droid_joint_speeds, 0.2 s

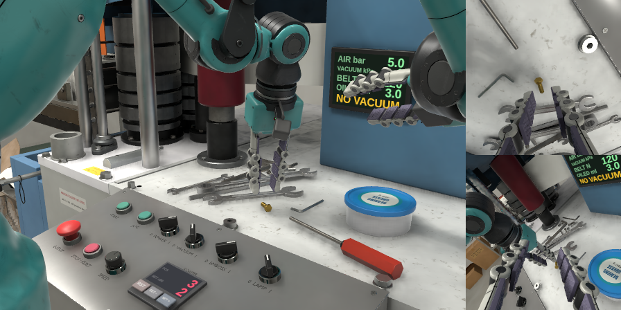R joints 24 39 139 74 93 138, 612 -171 222, 33 90 -28, 54 -43 -73, 44. L joints -21 43 132 -14 87 81, 612 16 60, 13 21 -97, -86 51 0, 26. Torso joints 185. Camera -18 -488 354, 70 65 -29, 68 -74 -1

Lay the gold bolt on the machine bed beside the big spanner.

[0.00, 0.00, 0.00, 0.00, 0.00, 0.00, 0.62, -0.07, -0.47, -0.16, 0.00, 0.02, 0.06, 0.78, 0.000]
